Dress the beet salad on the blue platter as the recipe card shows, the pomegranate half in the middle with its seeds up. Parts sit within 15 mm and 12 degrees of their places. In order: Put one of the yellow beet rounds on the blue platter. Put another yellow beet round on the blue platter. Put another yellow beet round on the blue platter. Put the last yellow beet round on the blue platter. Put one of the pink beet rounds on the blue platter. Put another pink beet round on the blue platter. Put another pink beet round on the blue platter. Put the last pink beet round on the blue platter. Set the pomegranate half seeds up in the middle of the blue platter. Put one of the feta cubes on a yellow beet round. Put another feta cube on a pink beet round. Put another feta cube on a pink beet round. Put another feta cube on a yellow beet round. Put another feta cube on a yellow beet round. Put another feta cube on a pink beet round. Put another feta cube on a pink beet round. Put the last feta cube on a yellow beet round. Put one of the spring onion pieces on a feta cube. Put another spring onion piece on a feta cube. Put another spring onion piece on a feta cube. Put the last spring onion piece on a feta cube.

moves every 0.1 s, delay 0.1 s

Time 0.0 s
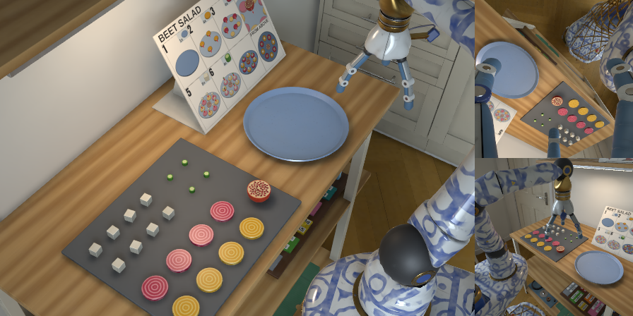C548 R575698482500600501463501407142t500418647i571541647m429541647e614651413

hold
B501499494
B504498480
B508496462
B511494449
B513494443
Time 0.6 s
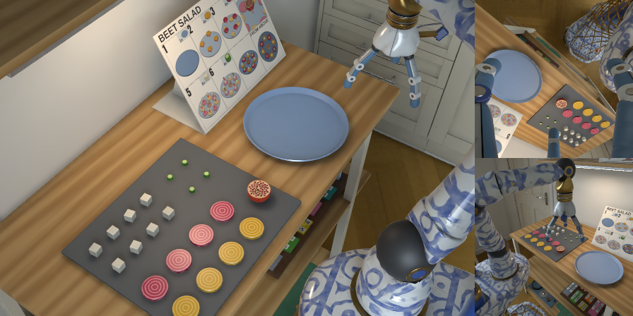C548 R580698485500600501455501411142t500418647i571541647m429541647e614651413

B512494445
B509495457
B506497473
hold
hold
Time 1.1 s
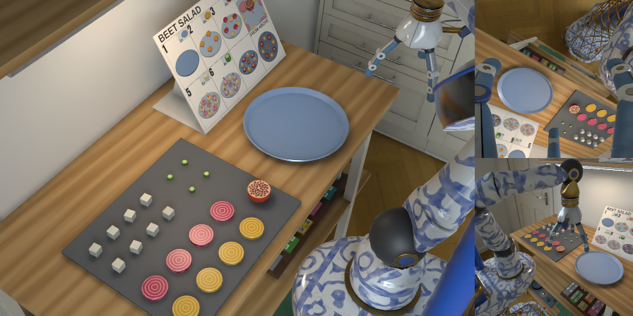C548 R592698490500600501442500418142t500418647i571541647m429541647e614651413

hold
hold
hold
hold
R489505494t500502500i498499500m502499500
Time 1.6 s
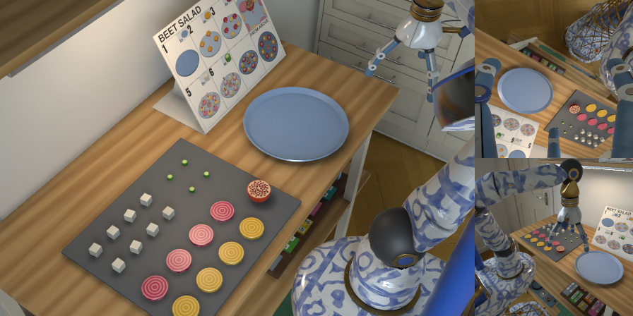C548 R592698490500600501442501418142t500418647i571541647m429541647e614651413

R477511488499501500500t500508500i493496500m507496500
R467516482t500512500i490494500m510494500
R461519478t500511500i491495500m509495500
R458521476500501500500t500508500i491495500m509495500
R457522476t500506500i491495500m509495500
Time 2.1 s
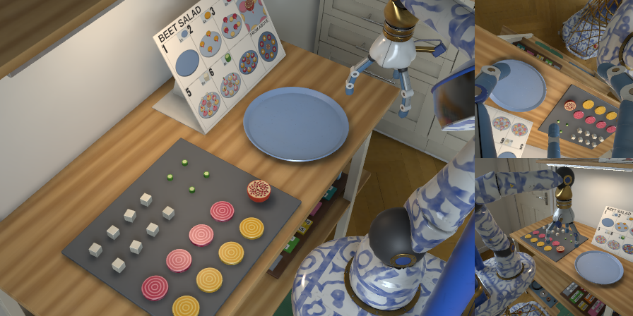C548 R576705482501600500441501419122t500431647i560535647m440535647e612650410

R456523477500501501500t500505500i491495500m509495500
R457522477t500505500i491495500m509495500
R458523477500501501500t500507500i491495500m509495500
R458524477t500508500i491494500m509494500
R458525477499501501500t500508500i491495500m509495500
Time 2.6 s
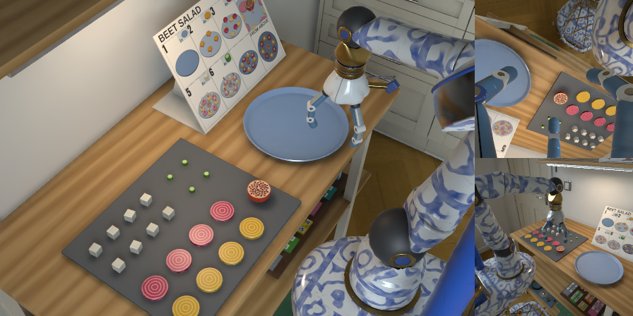C548 R553718470501600501440501420096t500440647i547527647m453527647e606647408

R458525477t500508500i496498500m504498500
R459525478500501501500t500508500i497498500m503498500
R459527478t500508500
R460529478500501502500t500504499i490494498m511494498
R461530479500501502500i499500500m501499500
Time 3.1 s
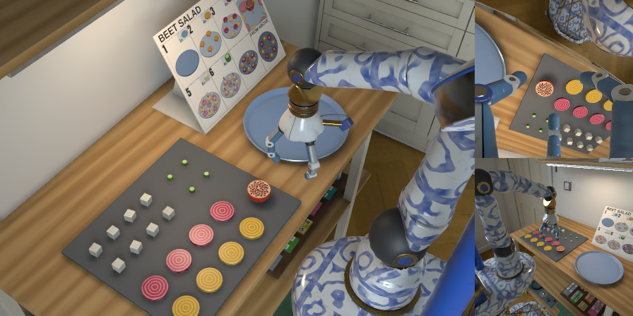C548 R530733458501600500439501421077t500453647i540523647m460523647e591643410

R463532480500501501500t500501500i501501500
R465534482500501501500
R471534485i502501500
R479532489500501502500
R487526493
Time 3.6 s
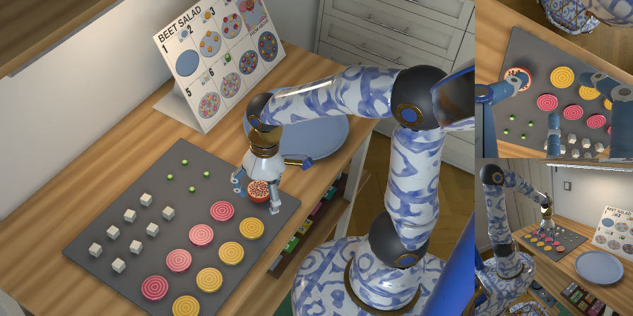C548 R512751448501600500437501422075t500454647i539523647m461522647e567642408

R494519497
R498510500
hold
R500500500
hold
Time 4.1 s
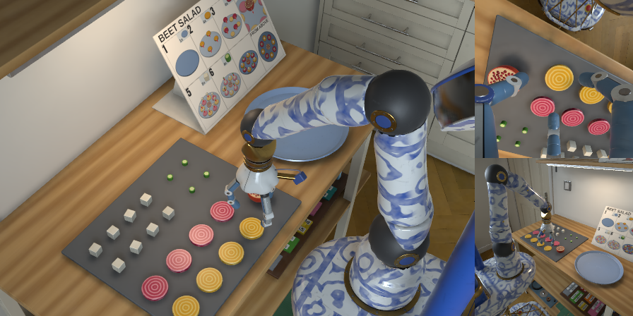C548 R510758447500600500437500422075t500454647i539523647m461522647e558643407

R499503499t500503500i498498500m502499500
R496521495i496498499m504498499
R493538492t500509499i489494498m512494498
R494537494t500502500i498499500m503499500
R498526498t500499500i502501501m498501501e474509499
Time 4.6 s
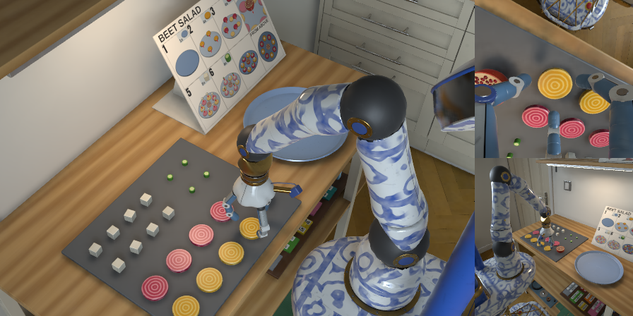C548 R508769445500600500437500422061t500460646i533519646m467519646e549645407

R501515500m495503501
R500508500
R500504500
Rm497501500
R500504499
Rm496502501
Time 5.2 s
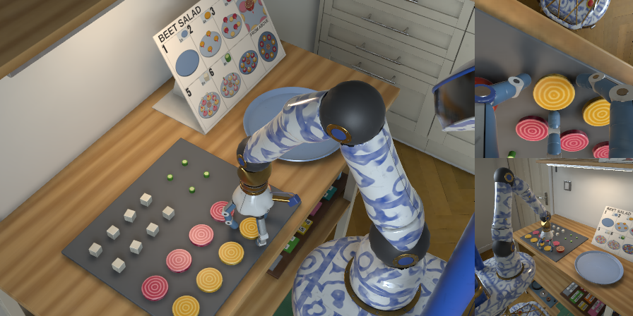C548 R507774445500600500437500422067t500457646i536521646m465520646e542648407

Rt500503500i498499500m501499501
Rt500508500i493496500m507496501
R500505500t500512500i490494500m510495500
Rt500512500i490494500m510494500
Rt500502500i498499500m502499500
Rt500504499i495497499m505497499
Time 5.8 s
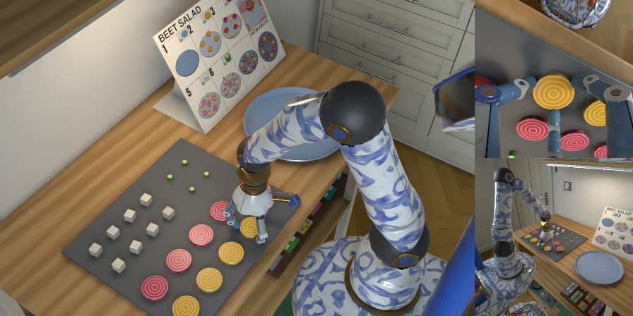C548 R507774445499600500437500422053t500465647i530517646m471518646e542648407

Rt500508497i491495497m509495497
Rt500508498
R501503499t500508498m509495498
R501497499
R501489500
R502475505
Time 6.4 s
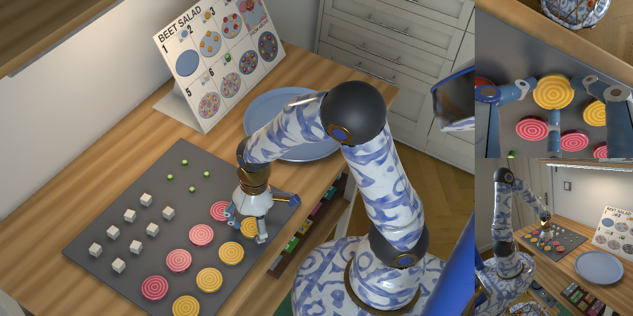C548 R507774445500600500437500422050t500467646i528517646m471517646e543648407

R504467509
R504476507
hold
R499499501500501499500
hold
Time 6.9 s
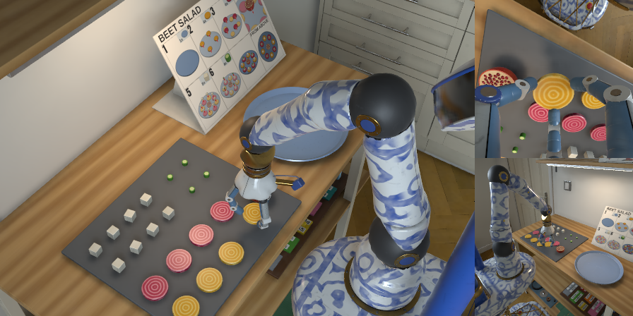C548 R509763447500600500437500422050t500467646i528517646m471517646e553644407

hold
R506498512500503500500
R511496526500507500500
R516496539500510500500
R519498545500512500500
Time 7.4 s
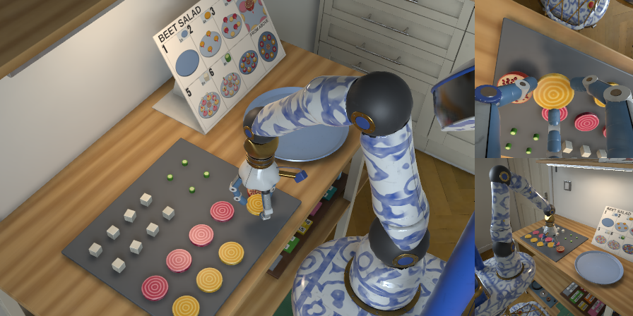C548 R512762455500600500431500427050t500467646i528517646m471517646e552645408

R521499549501513500500
R521500550501514500500e481509517
R521500550501514500500e479512520
R521500549501513500500
R522500550501513500500
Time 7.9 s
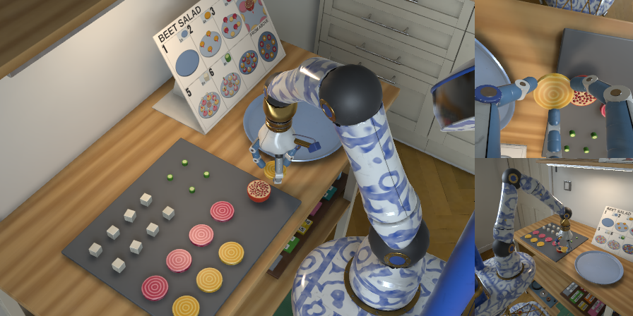C548 R524762481500600500416500447050t500467646i528517646m471517646e543649418

R521500550501513500500
R521500550501513500500
R521499549501513500500e489520533
R521499549500513500500
R521500550501514500500
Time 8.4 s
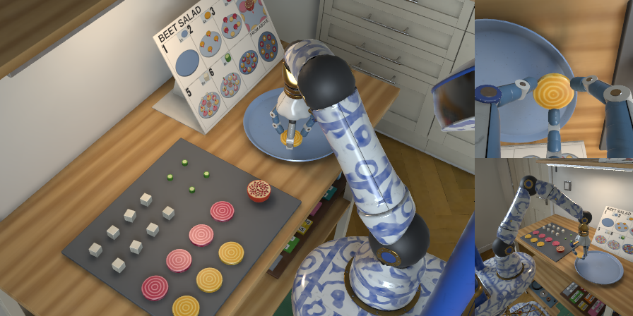C548 R536762508500600499405500469050t500467646i528517646m471517646e536658435

R522500550501514500500t500506499m509495497
R521500549501513500500
R521501549501513500500e505529537
R521502549501513500500e508532538
R518505544501512500500
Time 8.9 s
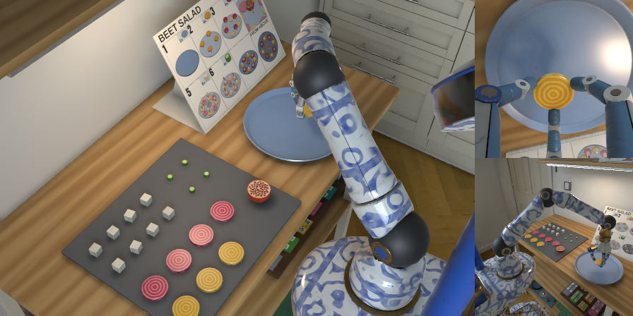C548 R548762535500600499400500494050t500466646i529516646m472517646e537673456

R516508537502510500500
R511512526502508500500
R505512515501506501500
R501507506
R501502501
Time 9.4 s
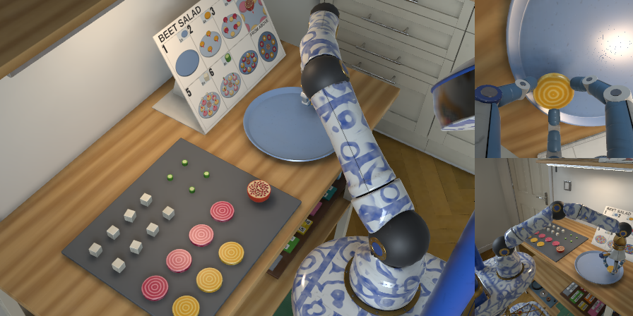C548 R554767550500600499400500509050t500466646i529516646m472517646e543687471

R500500499501500500500
hold
R499501501
R499510501
R498518502
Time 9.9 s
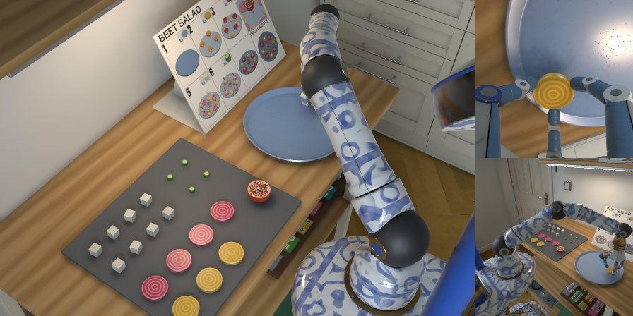C548 R554768550500600500400500509050t500466646i529516646m472517646e543687471

R498518501
R499512501
R500505500
hold
hold
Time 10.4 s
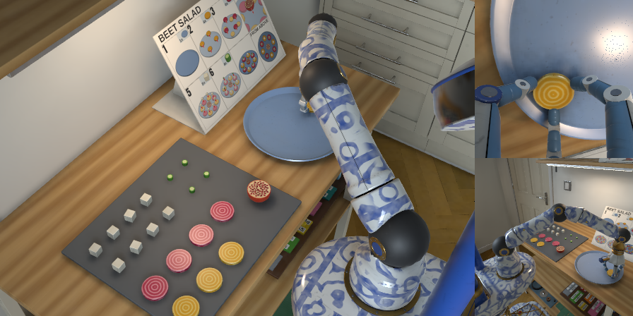C548 R553775550500600500400500509050t500466646i529516646m472517646e543690472

Rt500505499i494497499m507497498
R500499500t500502500i498499500m502499500
Rt500499500i501500500m499500500
Rt500499500i501500500m499500500
Rt500498500i501501500m498501500
R500498500t500498500i502501500m498501500
R500492499t500494500i505503500m495503500
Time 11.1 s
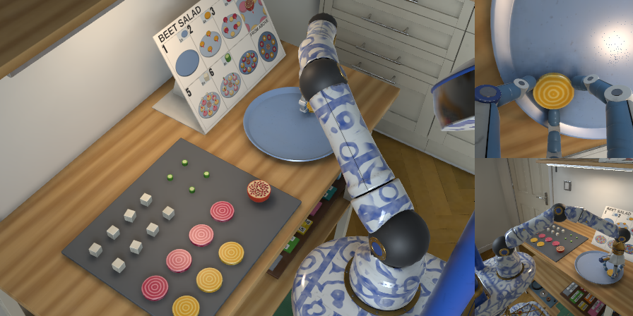C548 R553775550500600500400500509055t500464647i530517646m470518646e543690472

R499484497500498500500t500491500i508505500m492504500
R495476488500495500500t500492500e493483487
R490472477500492500500i505503500m495503500
R483478465500491500500
R480487456499490500500
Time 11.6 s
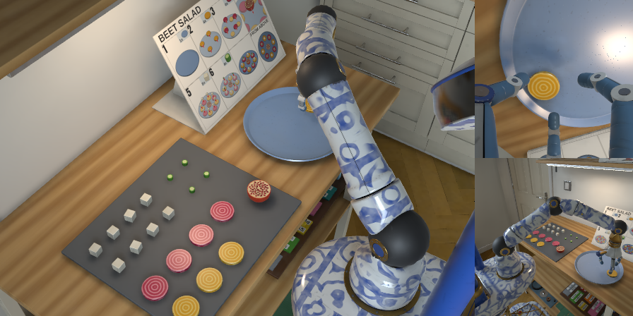C548 R550764543500600501400500500073t500455647i538522646m462522646e540682467

R478494452499489499500
R477498450499489499500e488473461
R477500449499489500500e491475461
R477500450499489500500
R477500450499488499500
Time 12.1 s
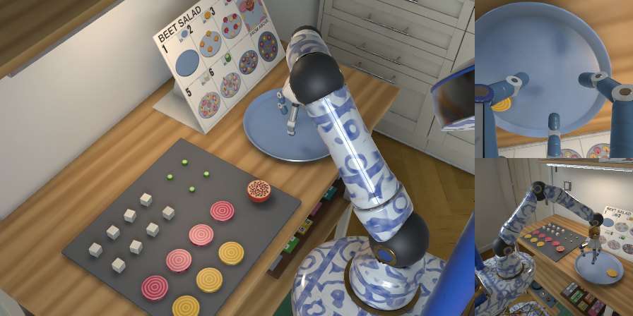C548 R538762517499600501402500481074t500455647i539522646m461523646e534665445

R477500450499489499500
R478500450499489500500
R478500451499489500500e507484467
R478500451499489499500e507487468
R477500451499489499500e511488471
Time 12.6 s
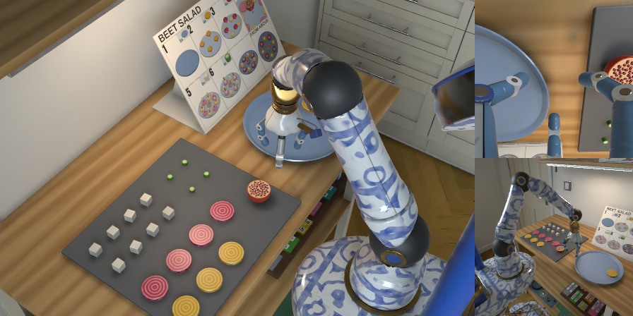C548 R526762491500600501408500461074t500455647i539522646m461523646e537654426

R477499451499489500500e514488473
R478499451499489500500e514490476
R478500451499489500500
R478500452499489500500
R478500451499489500500
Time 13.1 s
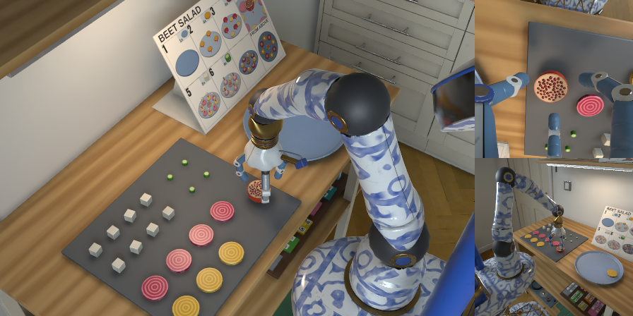C548 R513762464500600501418501442074t500455647i539522646m461523646e545647411

R478500451499489500500
R478500452499489500500
R478501453499489500500
R480503456499490500500
R484506463499492500500e494502487
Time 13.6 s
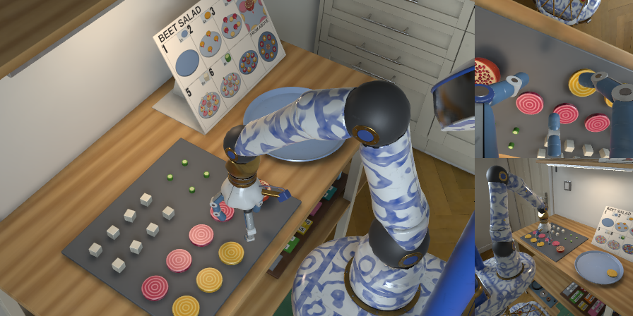C548 R500762438500600501432501427074t500455647i539522646m461523646e550645404

R489509475499494500500
R493510485499496500500
R497507494
R499502499499499501500
hold
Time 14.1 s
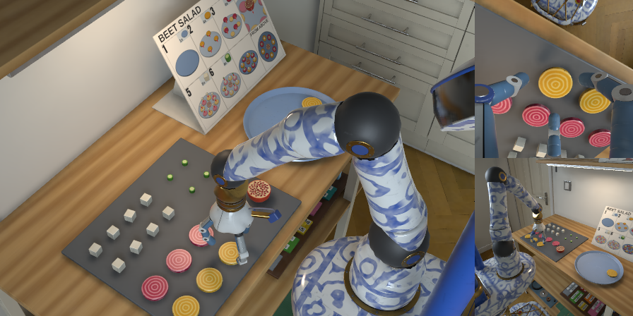C548 R496767428500600500438500422074t500455647i539522646m461523646e546647399

R500500500500500500500
R500500500
hold
hold
hold
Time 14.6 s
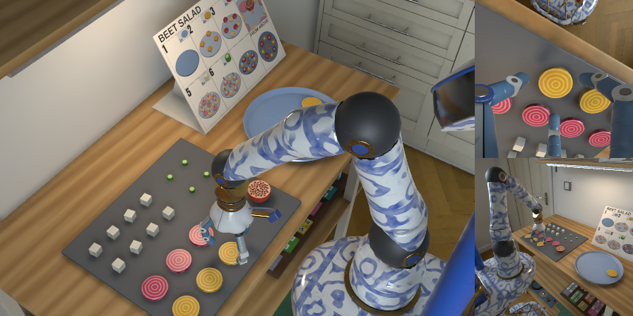C548 R496766428500600500438500421074t500455647i539522646m461523646e546647399

R499511498t500506500i495497500m504497500
R498522497t500511500i491495500m509494500
R497522498t500512500i490494500m510494500
R499516500t500512500i490494500m510494500
R501508501t500505500i495497500m504498500
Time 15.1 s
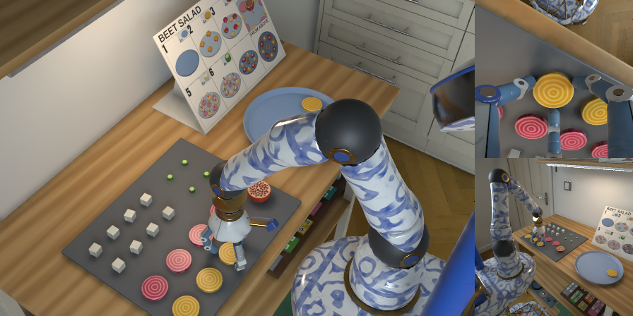C548 R495774427501600500438500421054t500466647i531518646m469518646e540649398

R501505500t500501499i499499500m501499500
Rt500504498i495496498m505496498
Rt500508497i490494497m509494497
Rt500508498
hold
Ri491495498
R501503499
R501498499
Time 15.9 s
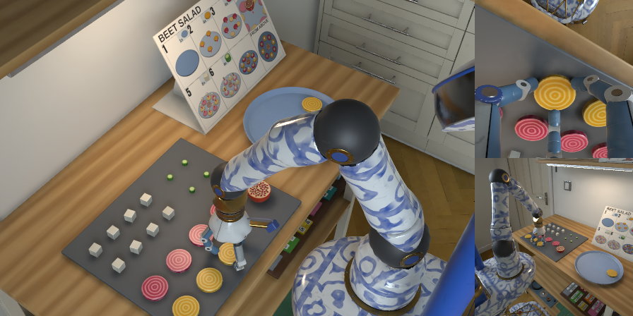C548 R495775428500600500438500421051t500468646i529517645m471518645e539650399

R501490500
R503479505
R506475509
R505483507
hold
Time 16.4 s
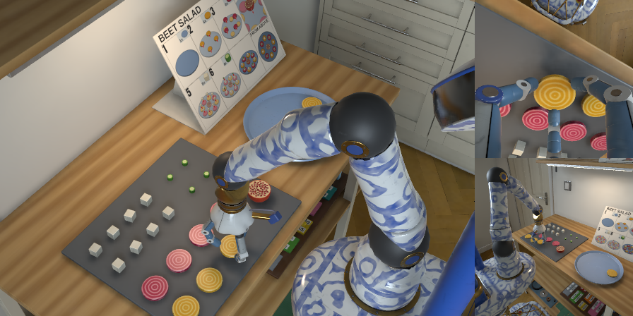C548 R496767429500600500438500421050t500468646i529517646m471517645e546647400

hold
hold
R507494510500502500500
R515489521500503500500
R523490533500505500500
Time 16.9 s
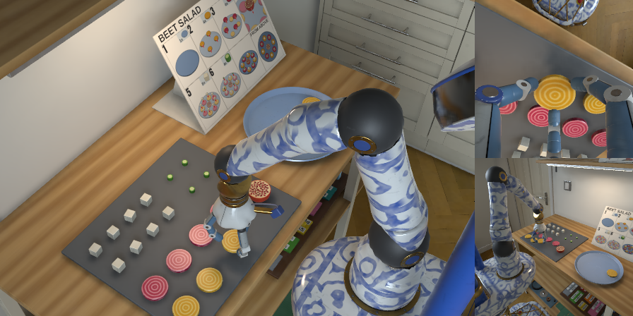C548 R498765431500600500437500422050t500468646i529517646m471517645e548646401

R528495541500506500500
R531499544500506500500
R531500545500506500500e498501510
R531500545501506499500e494502510
R531500545501507499500e492503512
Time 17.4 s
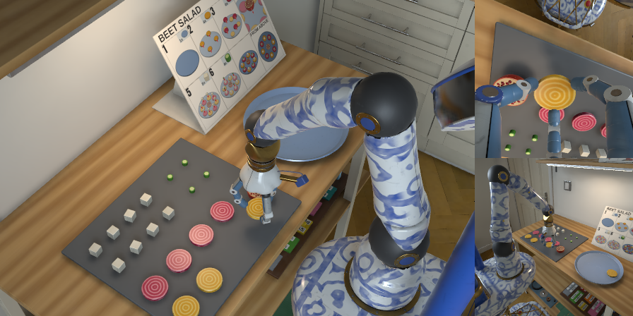C548 R513762453499600499430499429050t500468646i529517646m471517645e553644408

R531500546501507500500e489505515
R531500546501506500500
R531500545501506499500i492494497m509496498
R531500546501507499500
R531500546501507500500
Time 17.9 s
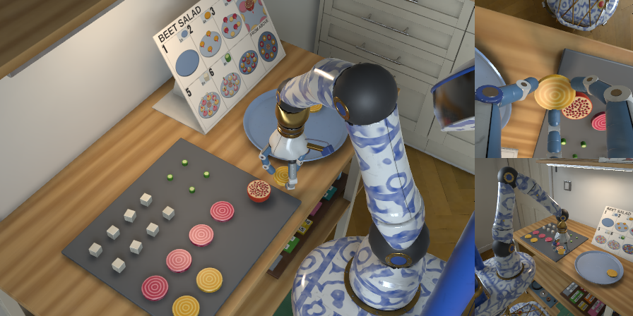C548 R530762477500600499422499438050t500468646i529517646m471517645e547647417

R531500546501506500500
R531500545501506499500e489515531
R531501545501506499500e491517533
R531504545501506500500e495519536
R530508543501506500500e498520538
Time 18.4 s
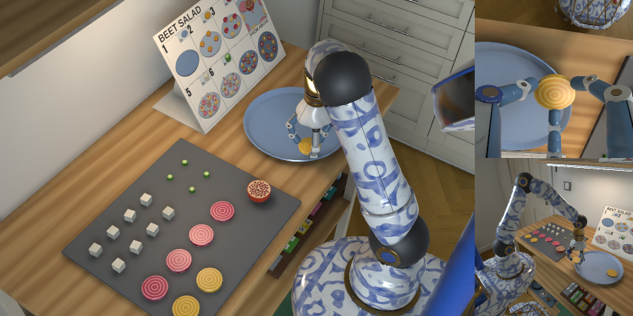C548 R548763502500600499415500447050t500468646i529516646m472518646e542655434

R523516534501506500500e499520534
R516522524501505500500i491496498m508495498e500519528
R509521513501503500500e499514518
R503517505501502500500
R500513500
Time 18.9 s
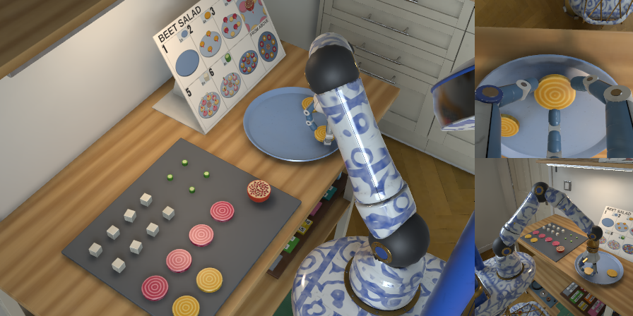C548 R559771518500600499410500455050t500468646i529517646m471518646e541665451

R500509499
hold
R500501500
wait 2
Rt500503499i495497499m504497499
R500500500t500500499i499500500m501500500
Rt500499500i501501500m499501500
Rt500499500i502501500m499501500
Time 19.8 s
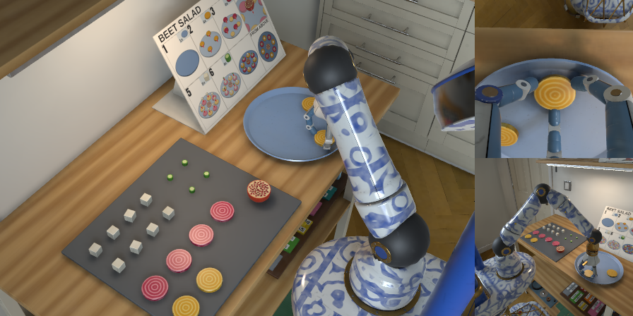C548 R559775518500600500410500456052t500467646i530517646m471518646e541666453

Rt500498500i502501500m498501500
R499499500t500497500i502501500m498502500
R499492500t500490500i508505500m491505500
R498483498500499500500t500490500i508505500m491505500
R492475488500497500500t500492501m493503501
R484471476500496500500
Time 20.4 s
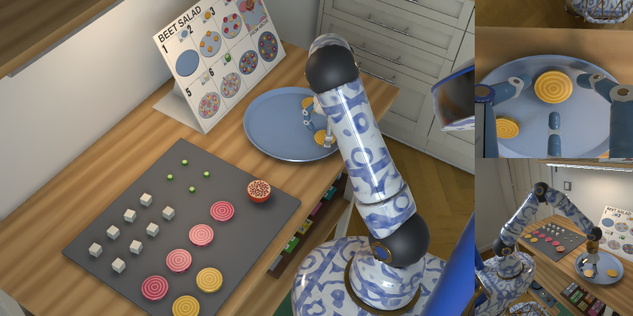C548 R559770517500600500410500455071t500457646i537522646m462523646e542665451

R476478465500495500500e499478462
R471488457499495500500e499480460
R468495454499495500500e502482462
R468499453499495500500e505484464
R468500452499494500500e507486466
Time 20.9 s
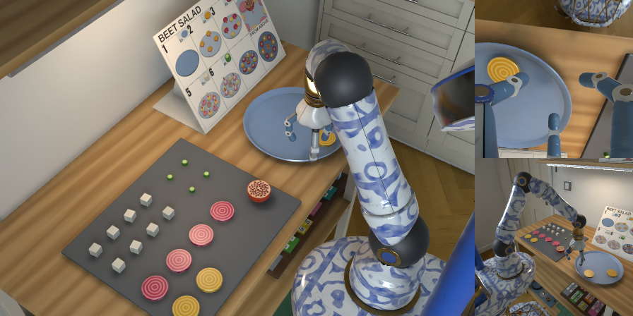C548 R544762496500600501415500447075t500455647i539523646m460523647e542653431

R468500453499494500500
R468500453499494500500
R468500453499495500500
R468500453499495500500
R468500453499494500500
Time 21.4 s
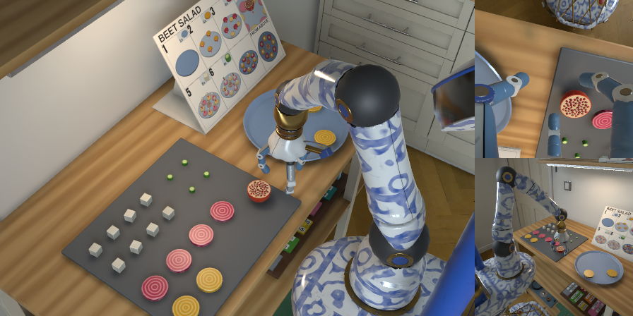C548 R526762471500600501421500439075t500455647i539523646m460523647e549646414

R468500454499494500500
R469500454499495500500
R468500453499495500500e501499485
R468499454499495500500e497500485
R468499454499494500500e495501486
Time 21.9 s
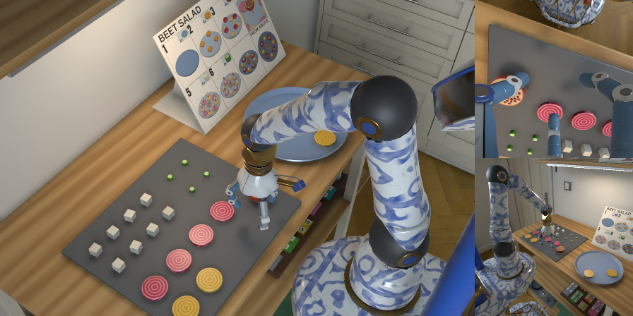C548 R508762446500600501427501431075t500455647i539523646m460523647e553644406

R468500454499494501500e493502486
R468500454499495501500e490504485
R467501454499495500500
R470503458499495500500
R474506464499495501500
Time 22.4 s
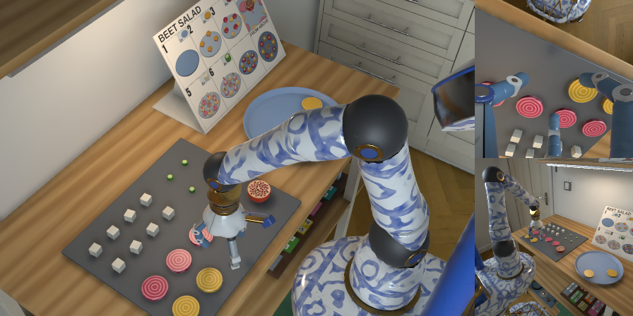C548 R491762421501600501435501424075t500455647i539523646m460523647e548646397

R482509474499496501500
R489511485
R495507493
hold
hold
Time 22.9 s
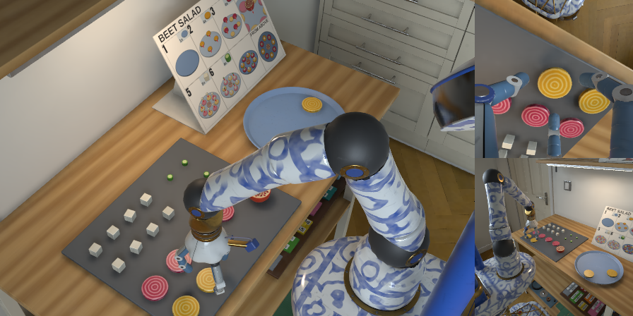C548 R484767410500600500438500422075t500455647i539523646m460523647e541649391

R500500501
hold
hold
hold
R500499501
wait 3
R499512499t500506500i496497501m505497500
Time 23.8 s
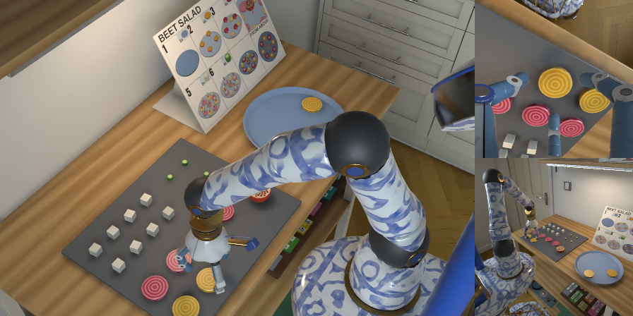C548 R484766411500600500438500422075t500455647i539523646m460523647e541649392

R498522498t500512500i491494501m510494500
R498522499t500513500i490494501m510494500
R500516500t500512500i489494500m511494500
R500509500t500506500i495497500m505497500
Rt500502499i497499499m502499499
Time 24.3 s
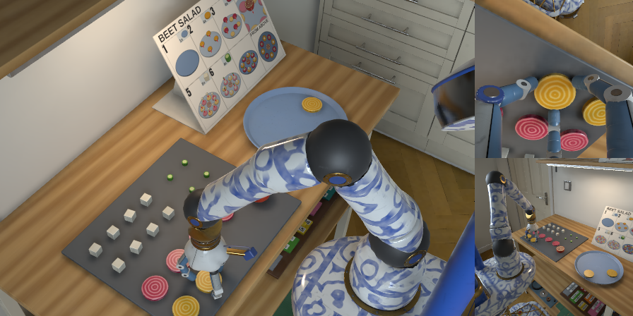C548 R483774410500600500438500422053t500468647i531518647m469518647e535652391

Rt500505498i493496498m506496498
R501506500t500509497i489493497m511494497
Ri489494497
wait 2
R501504500
R501498500e502500496
R501491501
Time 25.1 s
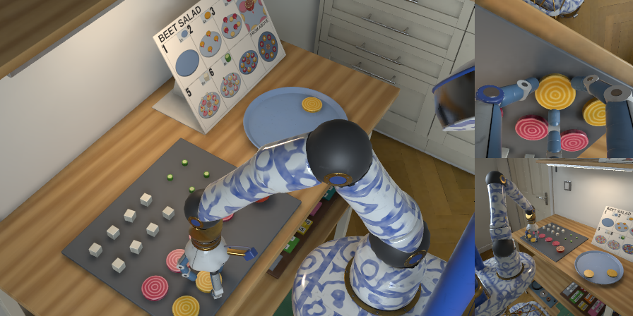C548 R483774410499600500438500422050t500469646i530517646m471517646e535652391

R502480505
R503475509
R502484507
R500494503
hold
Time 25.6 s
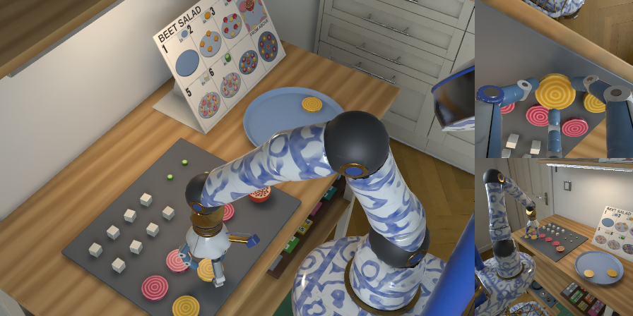C548 R484766413500600500438500422050t500469646i529517646m471517646e541649392

hold
R504494511500498500500
R507489524500497500500
R511490537500496500500
R512495545500495500500
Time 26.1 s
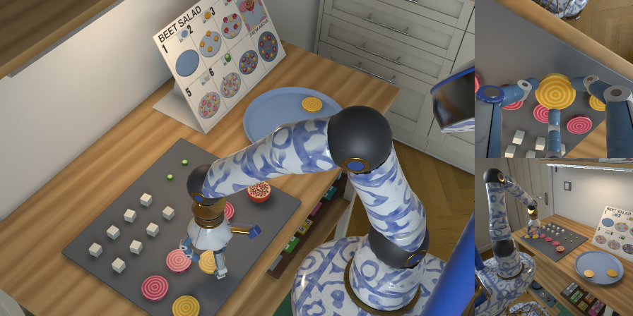C548 R485764418500600500440500420050t500469646i529517646m471517646e543648395

R513498551500495500500
R514499552500495500500
R515500551501495500500e491503514
R514500550501495500500e490505514
R514500550501495500500
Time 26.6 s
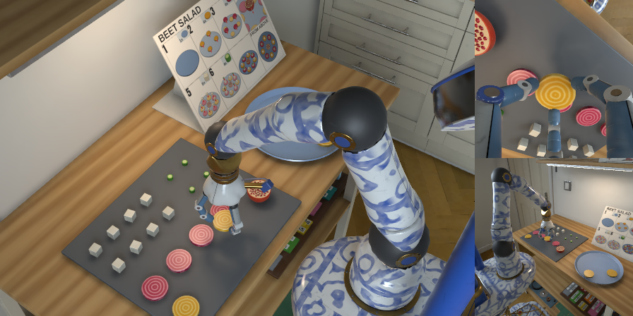C548 R493762445500600499448499415050t500469646i529517646m471517646e541648404

R514500551501495500500
R514500552501495500500i490493498m509493497
R514500551501495500500
R514500550501495500500
R514500551500495500500e488512526
